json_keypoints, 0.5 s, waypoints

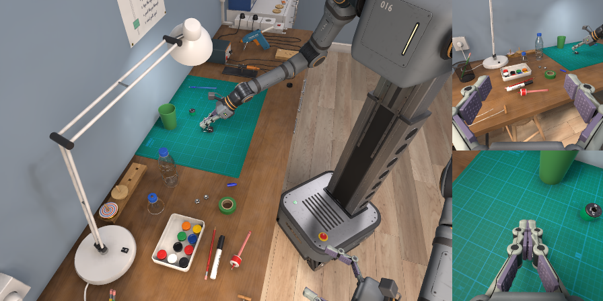R 531 -401 47, 70 -28 -66, -37 -93 0, 0. L 587 333 225, 42 -90 -7, -91 -42 -4, 106. Camera 861 438 886, -30 -59 -75, -88 48 -2
{"right": {"points": [447.1, -368.1, 126.1, 534.4, -392.2, 46.8, 527.0, -410.7, 46.8]}, "left": {"points": [535.5, 441.7, 233.7, 529.5, 306.8, 222.9, 643.6, 360.1, 227.9]}}

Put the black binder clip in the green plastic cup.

{"right": {"points": [447.3, -369.8, 130.3, 533.6, -394.3, 50.0, 526.0, -412.7, 49.9]}, "left": {"points": [536.0, 441.5, 233.7, 530.0, 306.6, 222.7, 644.0, 359.9, 227.8]}}
